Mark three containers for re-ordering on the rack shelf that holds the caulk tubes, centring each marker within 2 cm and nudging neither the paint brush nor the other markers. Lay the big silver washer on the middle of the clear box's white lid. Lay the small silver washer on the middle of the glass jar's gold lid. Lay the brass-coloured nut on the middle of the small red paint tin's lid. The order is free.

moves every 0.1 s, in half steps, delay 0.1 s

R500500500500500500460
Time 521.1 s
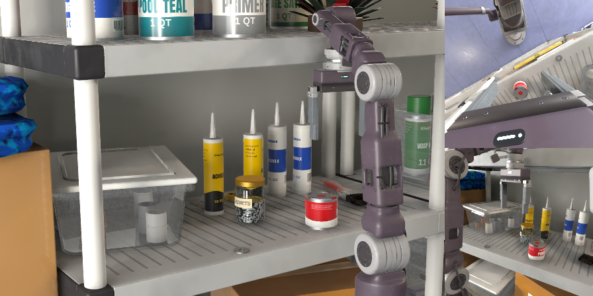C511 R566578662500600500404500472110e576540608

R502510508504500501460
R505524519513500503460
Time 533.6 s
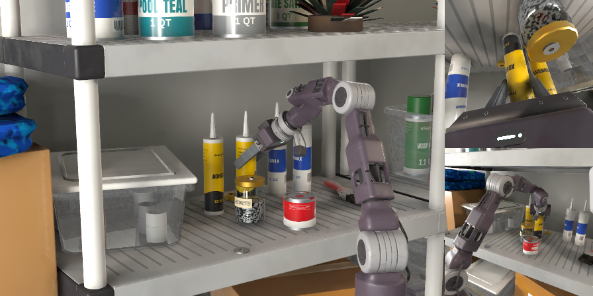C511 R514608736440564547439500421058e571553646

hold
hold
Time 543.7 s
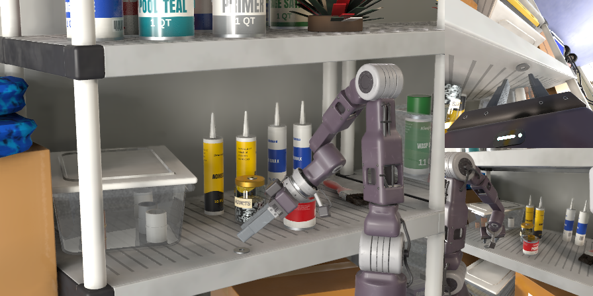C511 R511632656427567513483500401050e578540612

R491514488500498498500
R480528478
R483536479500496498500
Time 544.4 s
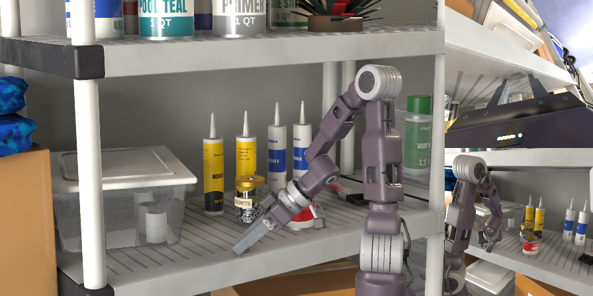C511 R508639652427568511484500401049e579542620

R500506498500500498460
R500506498500500498460
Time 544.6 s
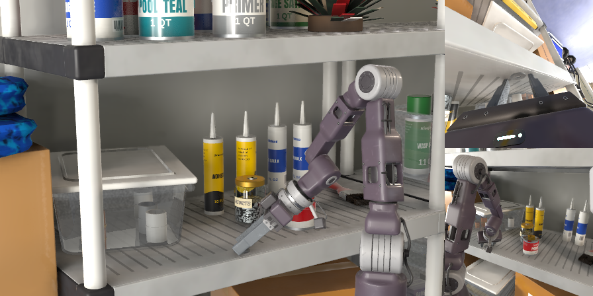C511 R508639652427568511484500401049e579542621

hold
R499506502500500498464
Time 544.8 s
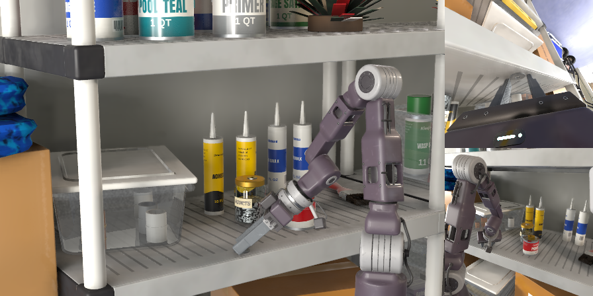C511 R508639652427568511485500401036e579542620

hold
hold
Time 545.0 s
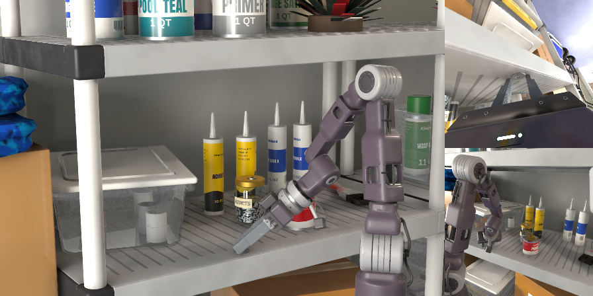C511 R508639652427568511485500401036e579542620

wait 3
R496478507500502500500
R491448514500506502500
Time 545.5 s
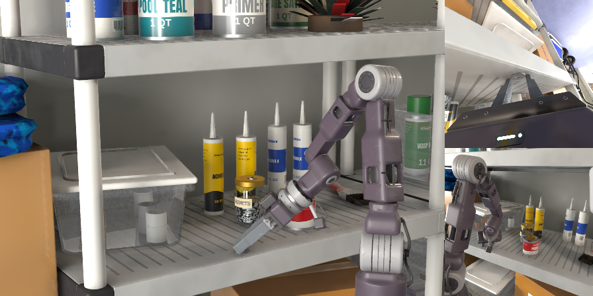C511 R508639652427568511485500401036e579542620

R483418525501510504500
R477404534501514506500
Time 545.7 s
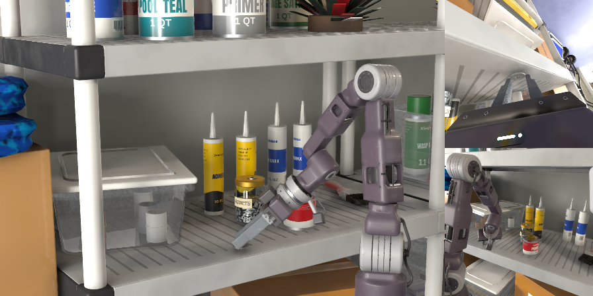C511 R507634653427568512483500401036e577541615

R469396544500518508500
R464394548500520510500
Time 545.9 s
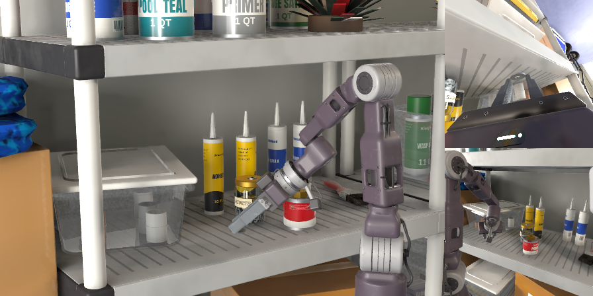C511 R505625656427567515479500402036e575540606

R459394551502520510500
R453398552502522508500
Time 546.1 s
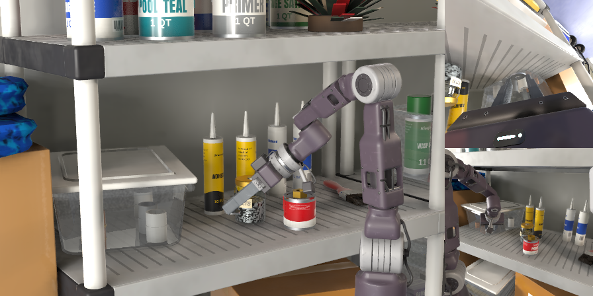C511 R502615661427565520473498404036e574540601

R443406555502522508500
R435418554502522508500
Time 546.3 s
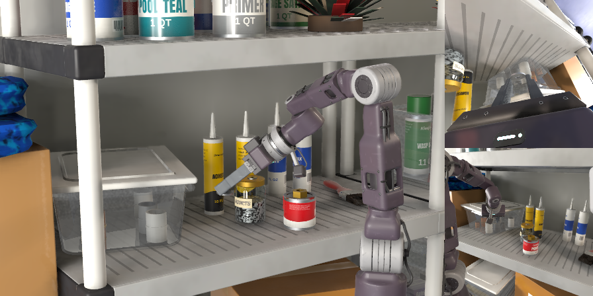C511 R497605666427564525466498406036e573540599

R428434552504518507500
R421448547504516507500
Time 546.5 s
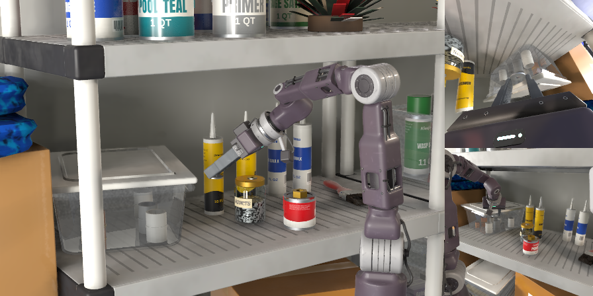C511 R491597671428563530460498409035e573540602

R410462546504514507500
R397474543503512505500
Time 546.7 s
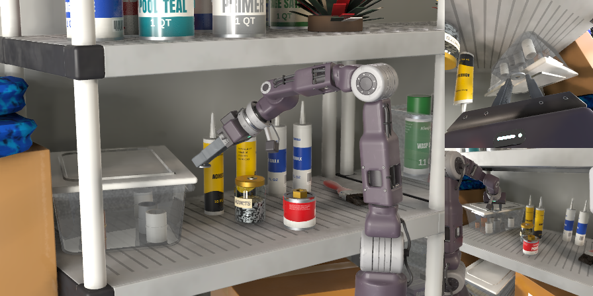C511 R485592676429562535455498411035e574540609

R388488541503510503500
R384498540503510503500
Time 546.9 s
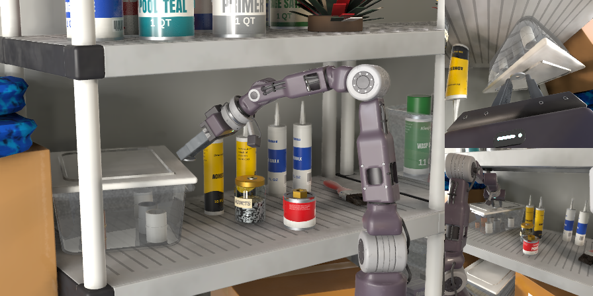C511 R475590680430561538451498413035e572542618

R386504539502510501500
R388508539502508500500
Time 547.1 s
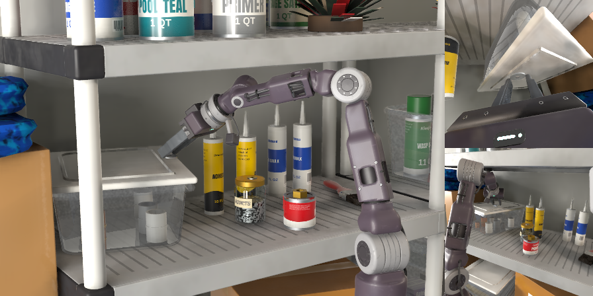C511 R464589684431560540448498414035e564545625

R394510539502508500500
R398510538502508500500
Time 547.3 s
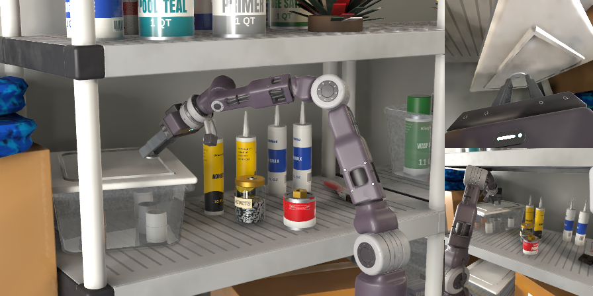C511 R452590687433561542446498416035e554549631

R411512533501506498500
R426514528501506498500
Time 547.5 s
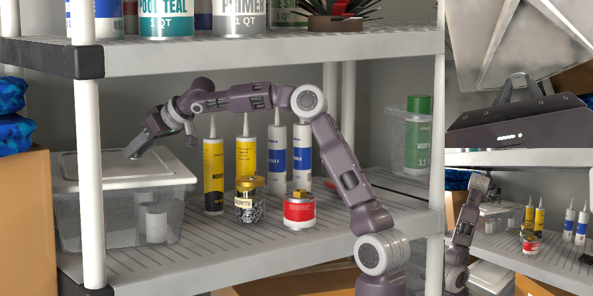C511 R442591691434561544444499417035e543556635

R449518520
R470522513
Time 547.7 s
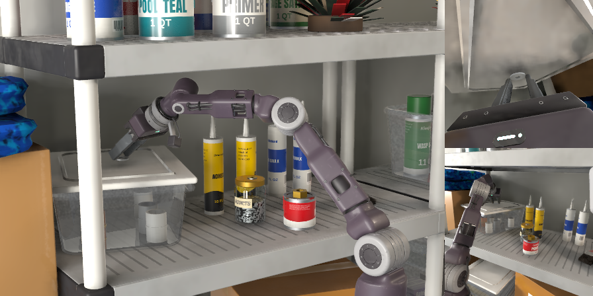C511 R434593694436562545443500418035e534563638

R487520507
R497512503
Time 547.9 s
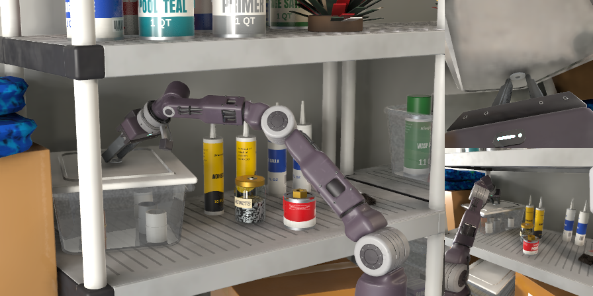C511 R431595695436562546442500419035e530566638

hold
R500504500500500498500
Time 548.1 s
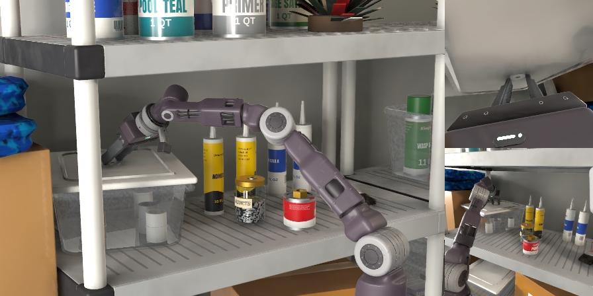C511 R430596695436561546442500419035e530566638

hold
hold
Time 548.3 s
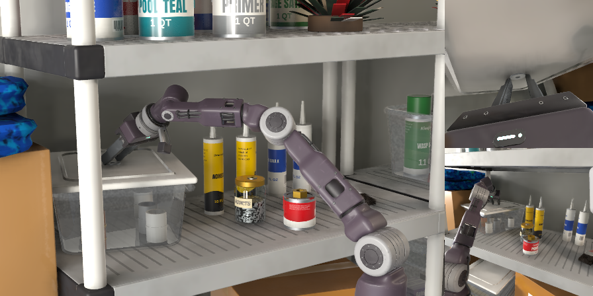C511 R430596695436562546442500419035e530566638

R500502500500500498517
R500500502
hold
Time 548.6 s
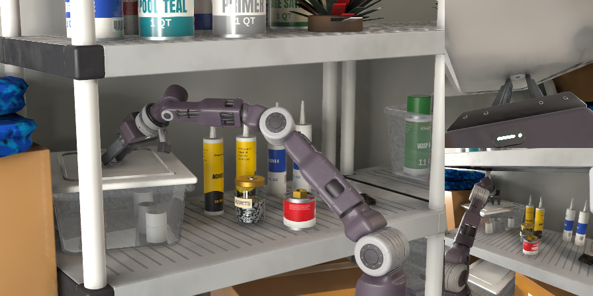C511 R430596695436562546442500419035e530567638

hold
R500500500
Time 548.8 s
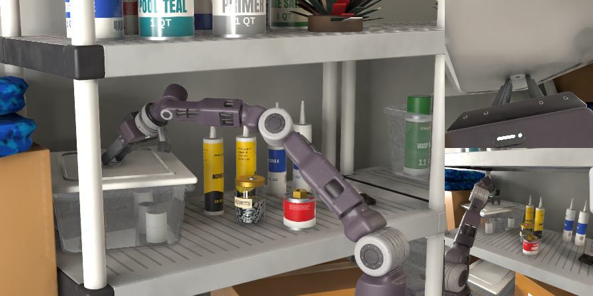C511 R430596695436562546442500419045e529567639

hold
hold
hold
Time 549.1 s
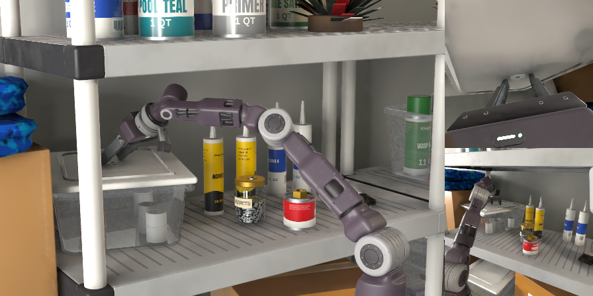C511 R430596695436562546442500419052e529567639

hold
R503484497
R506470492500502500500
R520472481500504502500
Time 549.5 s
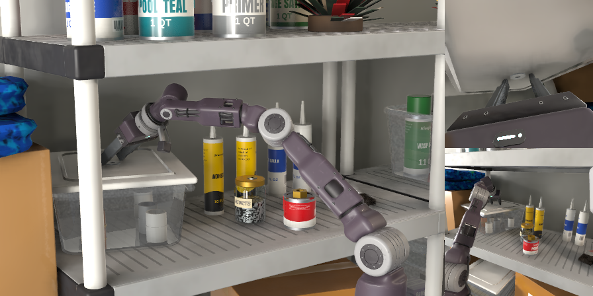C511 R431595695436562546442500419052e529567638

R533484467500508502518
R553494453500510502500
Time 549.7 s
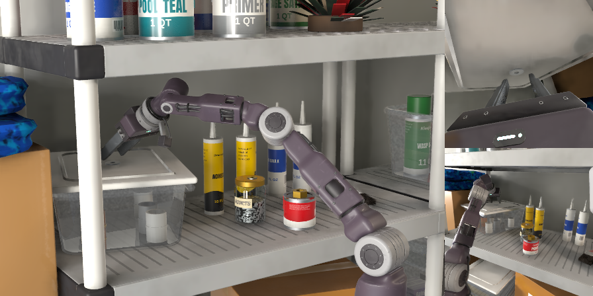C511 R432592694437562546441500419052e530565637

R564498442500512500500
R568498441500512500500
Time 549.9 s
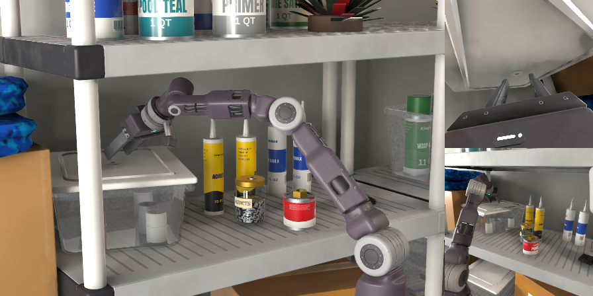C511 R437591689438561549438500421052e536559633

R561498447500510498500
R551496455498508499500
